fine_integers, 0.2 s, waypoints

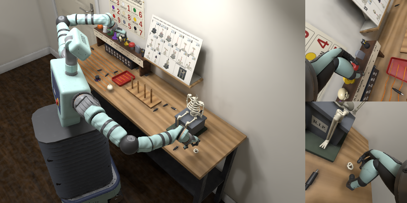R 564 -491 58, -1 4 -100, 100 0 -1, 26, tips 13 13 91, 13 66 91, 5 37 62. L 487 402 267, 0 0 -100, -99 17 0, 12, tips 12 -22 105, 13 -57 105, 6 -36 63. Base. Camera -89 -1371 1409, 31 66 -68, 91 -41 1
56418,-49111,5820,-21978,-21928,-289,2613,1322,1254,9057,1329,6587,9125,542,3667,6204,48705,40229,26680,20205,-24041,-73,1189,1220,-2208,10470,1287,-5704,10504,551,-3611,6261,0,0,0

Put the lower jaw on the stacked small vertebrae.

58742,-50115,4844,-23402,-20481,-490,2686,1289,1167,9056,1346,6600,9123,543,3682,6106,48703,40176,26693,20193,-24047,-26,1135,1213,-2217,10470,1291,-5653,10595,547,-3636,6218,1,81,-8
